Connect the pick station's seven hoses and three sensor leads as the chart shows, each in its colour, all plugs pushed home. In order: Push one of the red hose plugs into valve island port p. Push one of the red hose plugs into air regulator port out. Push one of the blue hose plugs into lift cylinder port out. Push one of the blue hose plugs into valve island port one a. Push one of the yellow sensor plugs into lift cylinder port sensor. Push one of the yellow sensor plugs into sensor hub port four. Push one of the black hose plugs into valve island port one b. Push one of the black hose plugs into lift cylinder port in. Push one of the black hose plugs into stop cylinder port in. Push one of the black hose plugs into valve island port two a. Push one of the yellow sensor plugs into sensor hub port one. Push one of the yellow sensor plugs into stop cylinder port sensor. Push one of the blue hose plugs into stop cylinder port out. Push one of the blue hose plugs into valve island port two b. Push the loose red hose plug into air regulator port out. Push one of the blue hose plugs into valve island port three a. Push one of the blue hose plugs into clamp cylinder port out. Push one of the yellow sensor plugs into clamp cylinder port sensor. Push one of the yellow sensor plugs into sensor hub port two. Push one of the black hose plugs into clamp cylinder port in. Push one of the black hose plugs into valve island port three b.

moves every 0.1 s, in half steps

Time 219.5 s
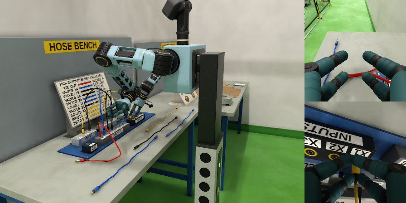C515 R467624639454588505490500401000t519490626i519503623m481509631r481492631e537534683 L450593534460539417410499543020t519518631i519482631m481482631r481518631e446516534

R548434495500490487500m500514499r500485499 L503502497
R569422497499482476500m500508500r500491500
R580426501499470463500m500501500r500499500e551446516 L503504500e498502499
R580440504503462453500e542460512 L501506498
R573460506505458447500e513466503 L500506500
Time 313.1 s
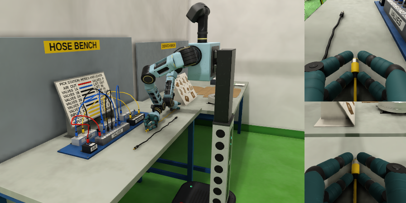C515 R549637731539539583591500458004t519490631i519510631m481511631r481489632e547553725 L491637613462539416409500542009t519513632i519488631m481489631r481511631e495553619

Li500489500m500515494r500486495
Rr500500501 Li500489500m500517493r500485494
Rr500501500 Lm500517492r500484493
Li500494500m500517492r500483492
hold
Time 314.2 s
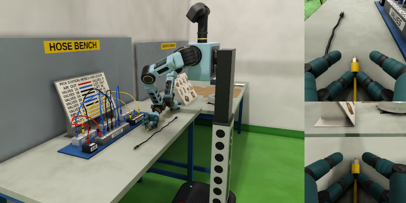C515 R549637731539539583591500458029t519473631i519519631m481510631r481490631e547553725 L491637613462539416409500542040t519528631i519472631m481491632r481509631e495553619

Rm500483492
Rr500517491
hold
hold
hold
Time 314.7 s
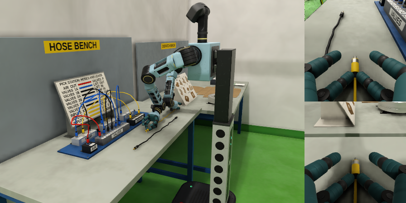C515 R549637731539539583591500458040t519472631i519528631m481510631r481491631e547553725 L491637613462539416409500542040t519528631i519472631m481491632r481509631e495553619

R503496503489500504500 L501496496511500496500
R505492507478500511500 L499492492522500489500
R506484508463500516500e525448577 L498484490537500484500e453450431
R507478511454500522500e544440598 L496478489545500480500e449442401
R508474509447502524500e571442615 L497474487552500478500e455446372
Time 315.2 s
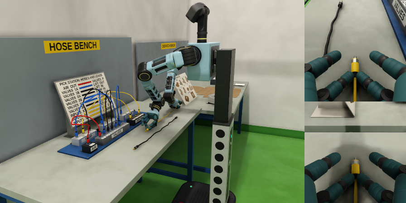C515 R549635732535556575591500458040t519472631i519528631m481510631r481491631e550546736 L491635612465556425409500542040t519528631i519472631m481491632r481509631e488546609

R508472509446502525500e597452618 L499472486554502475500e469454352
R508468509444502527500e622462613 L497468487556502473500e485462335
R505462509444502527500e639466602 L496462489556502473500e505466330
R504454508444502527500e643462584 L496456492554500475500e521462339
R502450504444502527500 L498452496554500475500
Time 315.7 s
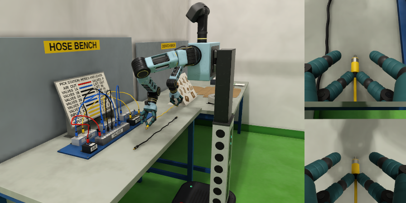C515 R550629733522587544590499457040t519472631i519528631m481510631r481491631e575537759 L490629611479587455410501543040t519528631i519472631m481491632r481509631e486537575

R500452497446502528500 L503454503554500475500
R498458490446502528500 L505458509554502475500
R493466484447502526500 L509464515554500475500
R491472480448500525500 L510472519552500475500
R491482480457500521500 L510482519545500480500
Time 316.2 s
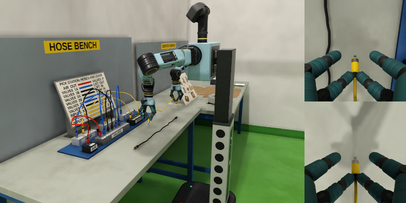C515 R549621730503600506590500456040t519472631i519528631m481510631r481491631e602530766 L492621614497600493410500544040t519528631i519472631m481491632r481509631e497530550

R493490484466500516500 L507490516533500485500
R495496491478500511500 L505496509520500491500
R498498496491500505500 L503498505
hold
hold
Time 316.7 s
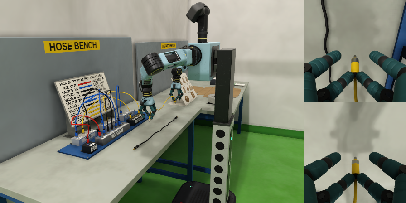C515 R547619728495599490590500456040t519472631i519528631m481510631r481491631e610530766 L493619617504600509410500544040t519528631i519472631m481491632r481509631e501530545

hold
hold
hold
R504500498 L503500497
hold
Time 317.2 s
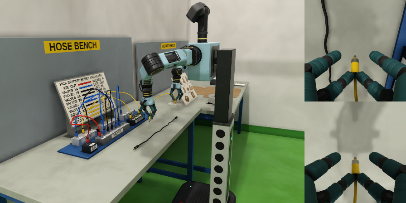C515 R547619728495599491590500456040t519472631i519528631m481510631r481491631e610530766 L493620616504600509410500544040t519528631i519472631m481491632r481509631e501530544

hold
L503500500
hold
hold
hold
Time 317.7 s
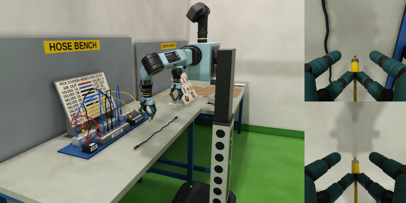C515 R547620728495599491590500456040t519472631i519528631m481510631r481491631e610530766 L493620616504600509410500544040t519528631i519472631m481491632r481509631e501530544

hold
hold
B502504500
B506515500
B512530500
B518542500
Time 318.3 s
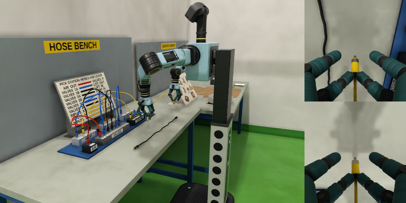C515 R542620723495599490590500456040t519472631i519528631m481510631r481491631e605530762 L488619612504600508410500544040t519528631i519472631m481491632r481509631e497530540

B521549501
R494498492 B521549501
B517541500
B511527500
B505512500
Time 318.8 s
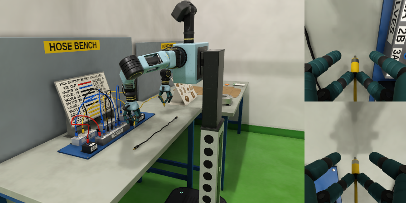C515 R523619707496600491590500456040t519472631i519528631m481510631r481491631e588530746 L469620595505599509410500544040t519528631i519472631m481491632r481509631e479530525

hold
hold
hold
hold
hold
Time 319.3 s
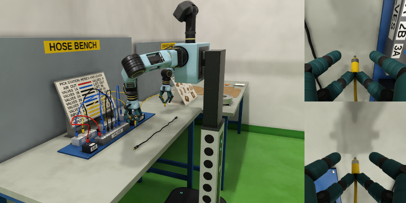C515 R525620708495599490590500456040t519472631i519528631m481510631r481491631e587530746 L470620596504600508410500544040t519528631i519472631m481491632r481509631e479530525

hold
hold
hold
hold
hold
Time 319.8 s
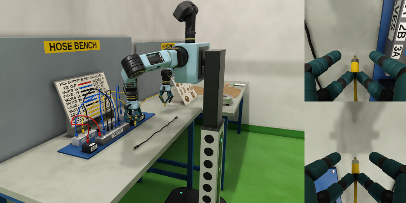C515 R525620708495599491590500456040t519472631i519528631m481510631r481491631e587530746 L471620596504600508410500544040t519528631i519472631m481491632r481509631e479530524

hold
R490492487497502500500 L497478497496498502500
R477482478495504503500 L494454498492496504500
R448470465491508505500 L488420498484492507500
R421462458486512507500 L483396499477490509500
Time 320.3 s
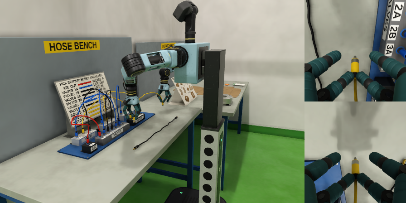C515 R519616704493599487589500454040t519472631i519528631m481510631r481491631e584530746 L469611596501600503409500541040t519528631i519472631m481491632r481509631e479528524

R392460458482514509500 L476380498470486511500
R371462461481514510500 L473376498466484513500
R358468468481514513500 L472382500464484512500e462454546
R352476472484514513500 L474388500464484512500
R350486475484514513500 L473398501465484510500
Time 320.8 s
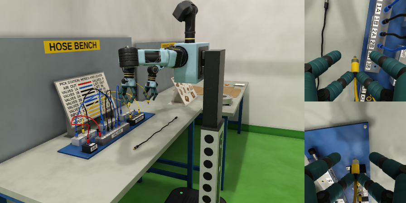C515 R490610696485596476583499445040t519472631i519528631m481510631r481491631e564530744 L463586595493597479405500530040t519528631i519472631m481491632r481509631e473520531

R349496476487514513500e391514459 L476406501467484509500
R349510472488512511500 L475416502468486507500e470462558
R355522466491512511500 L476426504471486507500e476454558
R372534457492512509500 L476438504472488506500e481446557
R396540450495512509500 L480452502478492505500e489448551
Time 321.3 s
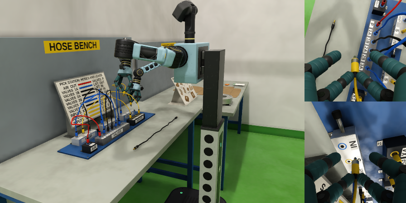C515 R459614689478593470578499438040t519472631i519528631m481510631r481491631e540535733 L457569595492590458402500520040t519528631i519472631m481491632r481509631e468511542

R429538454 L487466500482494503500e495458537
R458530460499506504500 L493478499487498503500e497470526
R481518476 L497488500
L500494500
L502498501499500502500
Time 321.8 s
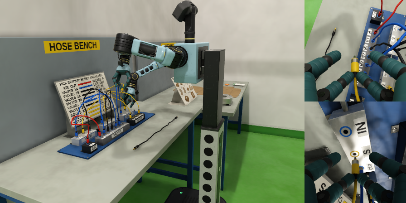C515 R450619683475592469576499435040t519472631i519528631m481510631r481491631e532540724 L455566595491587451402500519040t519528631i519472631m481491632r481509631e467505547

hold
R503500500502500501500
hold
hold
hold
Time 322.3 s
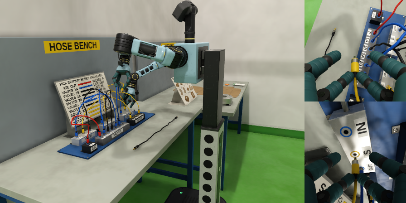C515 R450619683474592470576500435040t519472631i519528631m481510631r481491631e532539724 L455566595491587451402500519040t519528631i519472631m481491632r481509631e467505547

hold
hold
hold
hold
hold
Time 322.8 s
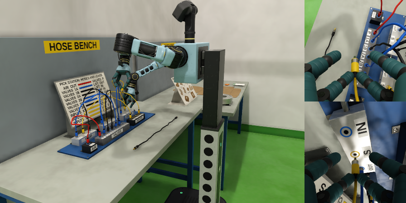C515 R450619683474592470576500435040t519472631i519528631m481510631r481491631e532539724 L455566595491587451402500519040t519528631i519472631m481491632r481509631e467505547

hold
hold
hold
R506504505
R508508506
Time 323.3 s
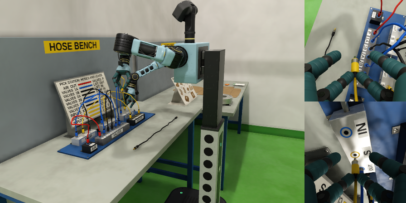C515 R451619683474592470576500435040t519472631i519528631m481510631r481491631e532540724 L455566595491587451402500519040t519528631i519472631m481491632r481509631e467505547

R506510505
R503508500 L503498500
R498506496
R498506493
R498506493
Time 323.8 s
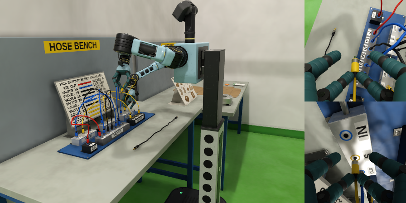C515 R450621683474592470576500435040t519472631i519528631m481510631r481491631e531541723 L455566595491587451402500519040t519528631i519472631m481491632r481509631e467505547

R498504496
R501504498
R503506500
hold
R503506503
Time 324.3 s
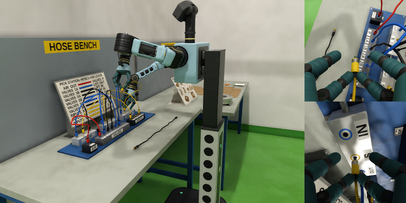C515 R450622682474592470576500435040t519472631i519528631m481510631r481491630e531541723 L455566595491587451402500519040t519528631i519472631m481491632r481509631e467505547

hold
hold
hold
hold
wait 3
R503498500
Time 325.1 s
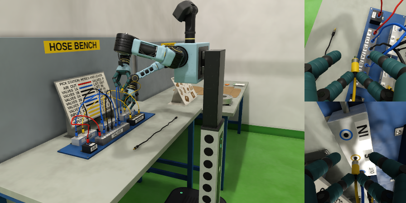C515 R450622683474592470576500435040t519472631i519528631m481510631r481491630e531542723 L455566595491587451402500519040t519528631i519472631m481491632r481509631e467505547

R503492500
R506488502
R506484505
hold
R506492502
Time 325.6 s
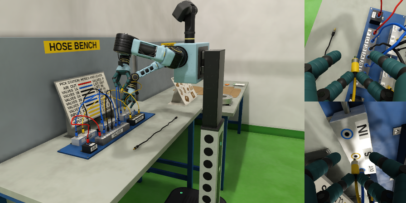C515 R450620683474592470576500435040t519472631i519528631m481510631r481491630e532540724 L455566595491587451402500519040t519528631i519472631m481491632r481509631e467505547

hold
hold
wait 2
R509502502
R512506505
hold
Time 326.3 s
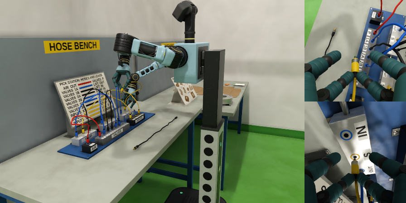C515 R451620684474592470576500435040t519472631i519528631m481510631r481491630e532540724 L455566595491587451402500519040t519528631i519472631m481491632r481509631e467505547

hold
hold
hold
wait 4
R500498497
R499500494
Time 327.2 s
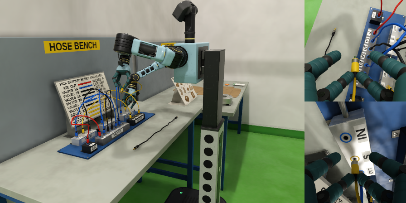C515 R451620684474592470576500435040t519472631i519528631m481510631r481491630e533541725 L455566595491587451402500519040t519528631i519472631m481491632r481509631e467505547

R498502493
hold
R498502496
R501502496
R499504494
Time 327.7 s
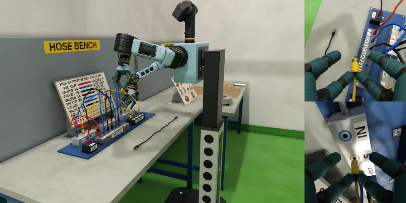C515 R451621683474592470576500435040t519472631i519528631m481510631r481491630e532541723 L455566595491587451402500519040t519528631i519472631m481491632r481509631e467505547

R499504494
R500504497
R503506500
R503506503
hold
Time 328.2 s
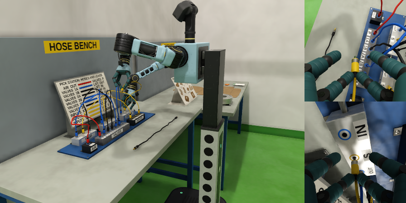C515 R450622682474592470576500435040t519472631i519528631m481510631r481491630e531542723 L455566595491587451402500519040t519528631i519472631m481491632r481509631e467505547

hold
hold
R504500501
R504494501
R504488501
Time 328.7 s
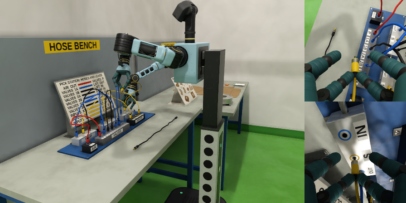C515 R450621683474592470576500435040t519472631i519528631m481510631r481491630e532542723 L455566595491587451402500519040t519528631i519472631m481491632r481509631e467505547

R503484500
R503486500
hold
R503496500
hold
hold
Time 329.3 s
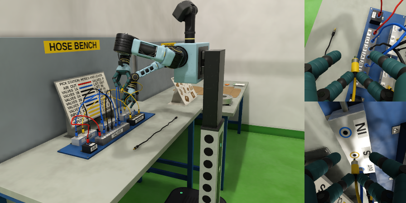C515 R450619683474592470576500435040t519472631i519528631m481510631r481491630e532540724 L455566595491587451402500519040t519528631i519472631m481491632r481509631e467505547

R509502505
R512506510
R512506510
R508502506
hold
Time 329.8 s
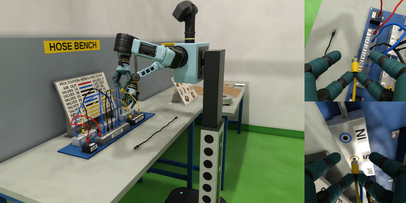C515 R452620684474592470576500435040t519472631i519528631m481510631r481491630e533541725 L455566595491587451402500519040t519528631i519472631m481491632r481509631e467505547

hold
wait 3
R501500498
R499502494
hold
R498502496
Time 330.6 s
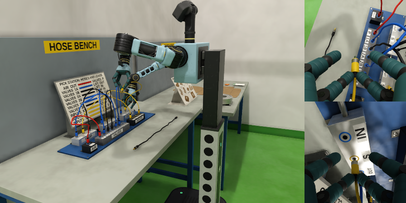C515 R451621683474592470576500435040t519472631i519528631m481510631r481491630e533541724 L455566595491587451402500519040t519528631i519472631m481491632r481509631e467505547

R498502496
R498502496
R499504494
R499504494
R503506497
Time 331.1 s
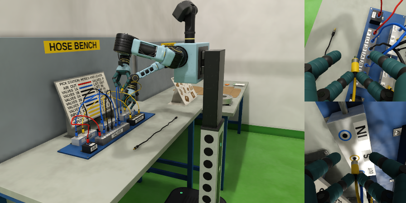C515 R450621682474592470576500435040t519472631i519528631m481510631r481491630e532542723 L455566595491587451402500519040t519528631i519472631m481491632r481509631e467505547

R503506500
hold
R503506503
hold
hold
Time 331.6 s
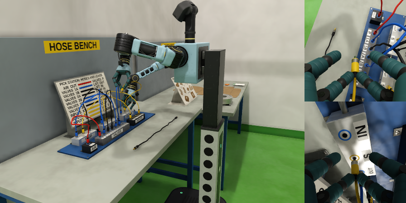C515 R450622682474592470576500435040t519472631i519528631m481510631r481492630e532542723 L455566595491587451402500519040t519528631i519472631m481491632r481509631e467505547

R504500501
R503494500
R503488500
R503484500
hold
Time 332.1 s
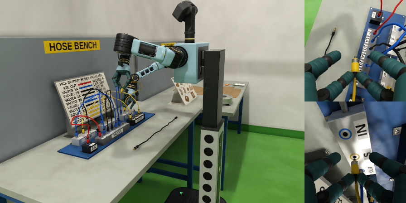C515 R450620683474592470576500435040t519472631i519528631m481510631r481492630e532541724 L454566595491587451402500519040t519528631i519472631m481491632r481509631e467505547

hold
hold
hold
hold
hold
R503498500503500497500
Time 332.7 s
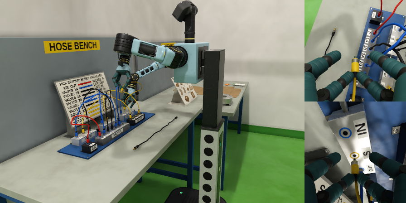C515 R450620683474592470576500435040t519472631i519528631m481510631r481492630e532541724 L455566595491587451402500519040t519528631i519472631m481491632r481509631e467505547

R502496501506500492500
R500496500509500489500
R500496500509500489500
R500498500509500489500
R500498500509500489500
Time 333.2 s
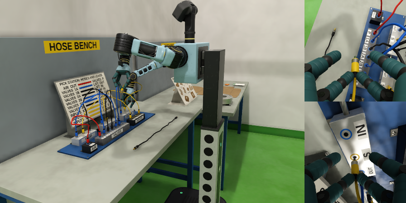C515 R450619683482595476576498435040t519472631i519528631m481510631r481492630e529540721 L455566595491587451402500519040t519528631i519472631m481491632r481509631e467505547

R500496500509500489500
R500496500509500489500
hold
hold
hold
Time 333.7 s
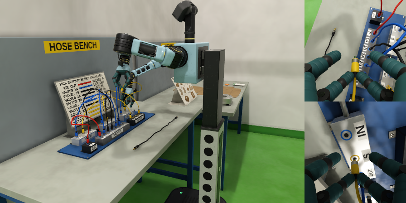C515 R450619683487597480576497435040t519472631i519528631m481510631r481492630e526539717 L455566595491587451402500519040t519528631i519472631m481491632r481509631e467505547

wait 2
R504500501
R506504499
R504506498
R503506497
R500504497
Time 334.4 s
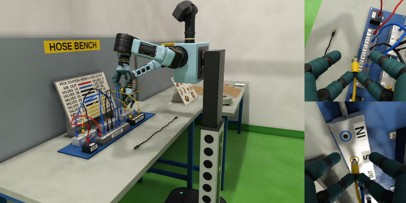C515 R450620683487597480576497435040t519472631i519528631m481510631r481492630e526540717 L455566595491587451402500519040t519528631i519472631m481491632r481509631e467505547

R500502497
R499504494
R501504496
R503506497
R503506500e495498493
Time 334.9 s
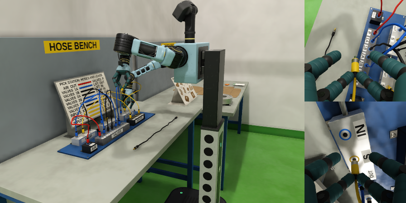C515 R450621682487597480576497435040t519472631i519528631m481510631r481492630e525540716 L455566595491587451402500519040t519528631i519472631m481491632r481509631e467505547

hold
R503504503
hold
hold
R505504504
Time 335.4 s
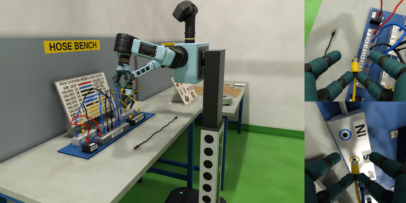C515 R449621682487597480576497435040t519472631i519528631m481510631r481492630e525540715 L455566595491587451402500519040t519528631i519472631m481491632r481509631e467505547

R506506505502500501500
R508508506
R508510506503500503500
R506512505
R505514504
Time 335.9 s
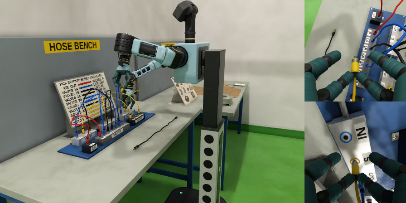C515 R450622683485597480576499435040t519472631i519528631m481510631r481492630e526540717 L455566595491587451402500519040t519528631i519472631m481491632r481509631e467505547

R505518504
R505520504
R505522504
R503524503m500493498r500503500
R503518503m500490497r500505501
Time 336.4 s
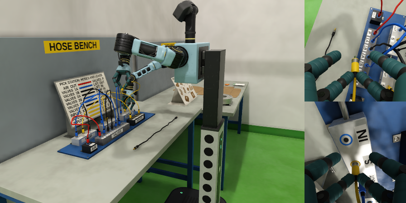C515 R450624683484597480576499435040t519472631i519528631m481510631r481491630e526541716 L455565595491587451402500519040t519528631i519472631m481491632r481509631e467505547

Rm500487496r500507500
R503512503r500509500
R504508501m500486495r500511498
R503502500m500485494r500513496
R503498500
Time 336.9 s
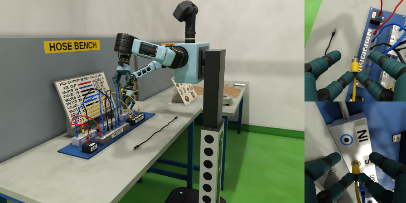C515 R450623683485597480576499435040t519472631i519528631m481510632r481492632e526541717 L455566595491587451402500519040t519528631i519472631m481491632r481509631e467505547

hold
hold
hold
Rt500510500i500495500m500498499r500503499
R503500500
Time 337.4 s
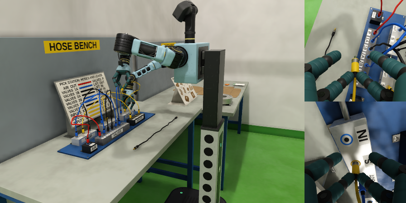C515 R450623683485597481576499435034t519476631i519526631m481511632r481491633e526540717 L455565595491587451402500519040t519528631i519472631m481491632r481509631e467505547

Rt500505500i500495500
Rt500504500i500495500
R506498502t500502500i500495500m500497499 L503500503503496500500
R510492510t500501500i500499500m500496499r500505498 L506502508508488499500
R516484521501498498500t500501500i500497500m500507499r500489498 L510506519515478497500
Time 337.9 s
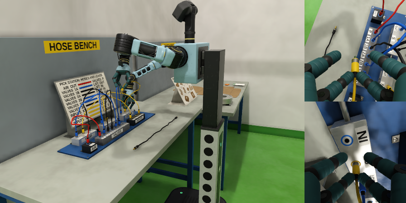C515 R451622684485597481576499435023t519481631i519520631m481512632r481492632e526540717 L455566596493588453401500515040t519528631i519472631m481491632r481509631e467505547

R524474530503498497500m500508498r500487497 L516512531524468496500
R533466535504498495500m500508499r500488499 L520518542530458499500
R543462536509496492500m500503500r500495500 L523524550536450501500
R551462532513496490500r500500501e517462530 L528530554539444503500e502514488
R561464527517496486500e512460523 L531534557539442506500
